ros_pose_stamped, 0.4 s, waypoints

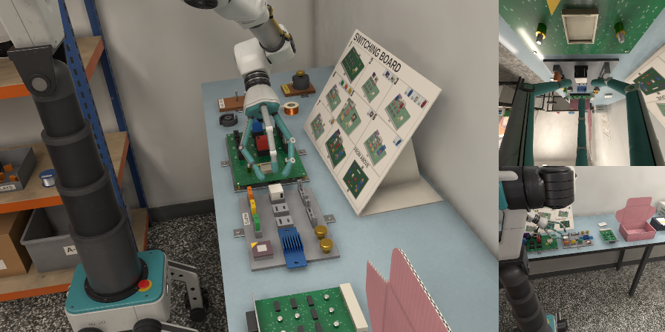R 491 -242 59, 2 -76 -65, 86 -31 39, 44, tips 0 -30 200, 25 14 199, -23 13 199. Base. Camera 388 -1090 616, 5 84 -53, 99 -12 -9
pose: {position: {x: 0.4908, y: -0.2421, z: 0.0588}, orientation: {x: 0.785, y: 0.456, z: -0.203, w: 0.367}}
gripper: {position: 0.0441}
thumb: {thumb_x: 0.0000, thumb_y: -0.0303, thumb_z: 0.1996}
index: {index_x: 0.0247, index_y: 0.0139, index_z: 0.1992}
middle: {middle_x: -0.0233, middle_y: 0.0132, middle_z: 0.1989}
base: {forward: 0.0000, left: 0.0000, turn_left: 0.000}

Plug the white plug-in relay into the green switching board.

pose: {position: {x: 0.4897, y: -0.2533, z: 0.0612}, orientation: {x: 0.891, y: 0.384, z: -0.096, w: 0.224}}
gripper: {position: 0.0428}
thumb: {thumb_x: 0.0000, thumb_y: -0.0279, thumb_z: 0.1993}
index: {index_x: 0.0246, index_y: 0.0137, index_z: 0.1992}
middle: {middle_x: -0.0235, middle_y: 0.0135, middle_z: 0.1989}
base: {forward: 0.0000, left: -0.0001, turn_left: 0.000}
